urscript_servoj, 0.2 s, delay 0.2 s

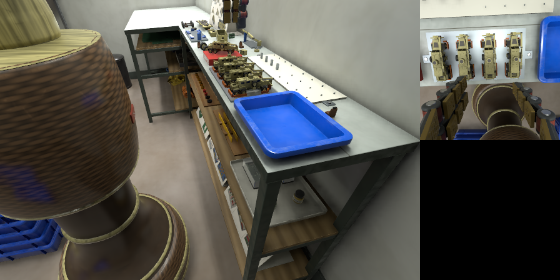R joints -9 -4 44 96 0 43 9, 505 76 967, 0 0 -100, -1 -100 0, 70. Torso joints 222. Base. Camera 303 -500 1052, 16 77 -62, 97 -23 -4
servoj([-0.1578, -0.0641, 0.7732, 1.6776, -0.0013, 0.7518, 0.1646])
rq_move(120)
set_torso([0.222])
set_base([0.000, 0.000, 0.0000])

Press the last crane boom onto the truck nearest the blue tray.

halt
